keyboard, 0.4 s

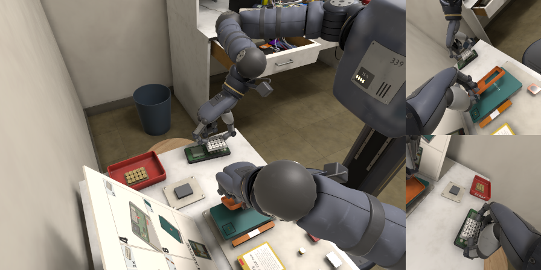R 37 492 485, 6 98 -19, -95 0 -32, 26, tips 17 19 107, 17 75 108, 6 44 64, -10 42 57, -22 41 52. L 86 461 286, 0 100 0, 29 0 -96, 0, tips 17 -41 123, 24 -55 125, 6 -54 124, -10 -43 56, -22 -42 51. Base. Camera 1328, 1 69 72, 100 -1 0

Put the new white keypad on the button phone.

R> d3 f13 w6 e1 x15
